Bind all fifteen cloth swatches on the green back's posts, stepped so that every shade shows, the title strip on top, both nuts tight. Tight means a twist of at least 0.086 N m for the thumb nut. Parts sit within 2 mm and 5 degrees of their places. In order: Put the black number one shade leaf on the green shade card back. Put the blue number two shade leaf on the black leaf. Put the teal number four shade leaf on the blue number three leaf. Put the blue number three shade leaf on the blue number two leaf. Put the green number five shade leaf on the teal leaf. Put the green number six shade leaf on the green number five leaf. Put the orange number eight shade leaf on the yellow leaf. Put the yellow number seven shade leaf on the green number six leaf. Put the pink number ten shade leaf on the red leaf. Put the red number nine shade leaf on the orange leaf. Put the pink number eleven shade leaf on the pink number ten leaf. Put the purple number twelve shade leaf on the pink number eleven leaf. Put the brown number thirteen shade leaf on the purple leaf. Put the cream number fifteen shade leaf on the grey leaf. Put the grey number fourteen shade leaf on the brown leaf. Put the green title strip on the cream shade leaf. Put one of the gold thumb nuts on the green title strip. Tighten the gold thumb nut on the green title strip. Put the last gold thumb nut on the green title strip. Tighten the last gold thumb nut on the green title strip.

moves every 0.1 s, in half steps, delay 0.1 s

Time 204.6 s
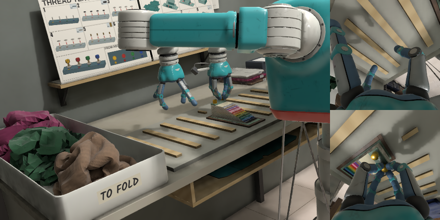C516 R536591601500600500561500580011t500487622i512500623m500512623r488500623e597548640 L494581561500600500577500564058t500535624i597500608m500464623r405500610e480515491

R500502497500446500500t500497500i503500500m500503500r497500500
R501500498498418499500
R501498498498398499500t500499500e499478507
R501496498500388500500i502500500m500503500r498500500
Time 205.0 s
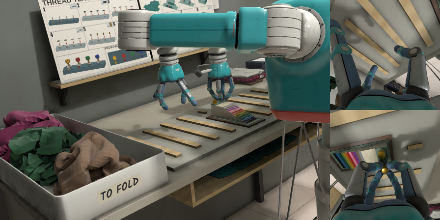C516 R536591601500600500508500600017t500484622i515500623m500515623r485500623e597545641 L494581561500600500577500564058t500535624i597500608m500464623r405500610e480515491

R503496500500386500500t500499500i502500500r498500500
R501496498498386499500t500499501
R500498500500384500500t500498501i502500501r498500501
R500498500500386500500
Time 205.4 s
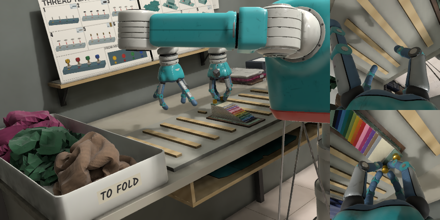C516 R536591601500600500429500570020t500483623i516500623m500517623r483500623e597542642 L494581561500600500577500564058t500535624i597500608m500464623r405500610e480515491

R501498498501386498500
R501496498501386498500i501500500
R501496498498384499500
R503498500498384499500e497480503
